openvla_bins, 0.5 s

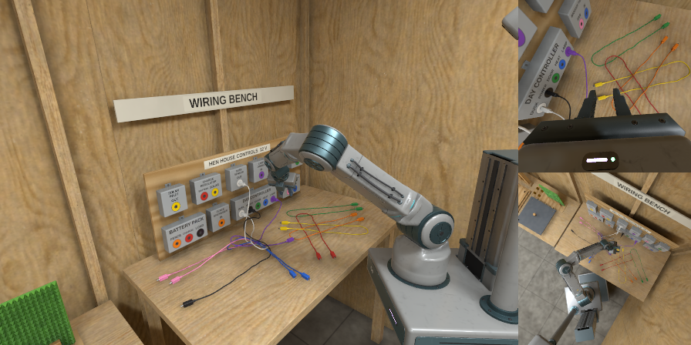R 116 85 1227, 24 59 77, 93 8 -36, 31. Base. Camera 658, -5 -95 -31

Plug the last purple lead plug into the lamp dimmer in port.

130 169 84 130 218 159 71 128 128 128
